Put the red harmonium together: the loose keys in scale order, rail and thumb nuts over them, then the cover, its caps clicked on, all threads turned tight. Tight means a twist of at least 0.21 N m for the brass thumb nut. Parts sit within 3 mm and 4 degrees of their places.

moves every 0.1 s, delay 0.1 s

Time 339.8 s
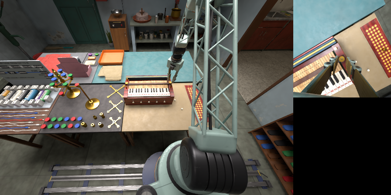C555 R562696444500600500582500443034e557508388

R524495490500480500500
R532506487499473500500
R537516485499469500500
R539519483499467500500
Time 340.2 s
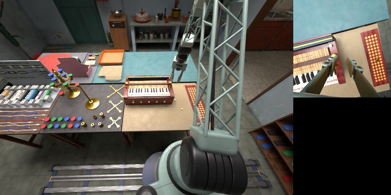C555 R574698438500600500597500476042e566507386

R539518483500466500500
R539517483500466499500
R539518483500466499500
R539518483500466499500
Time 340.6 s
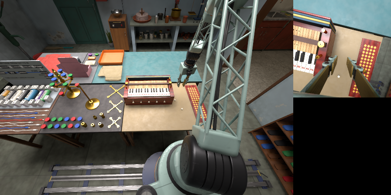C555 R588704432499600500598501519042e576511386

R540518483500466499500
R539518483500467499500
R539518483500467499500
R539517483500466499500
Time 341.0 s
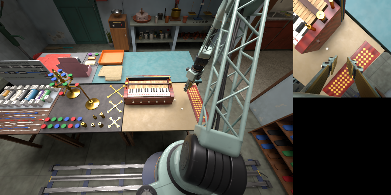C555 R607713424499600500574501567042e594517386

R540518484500466499500
R539518483500466499500
R539518483500467499500
R539518483501467499500
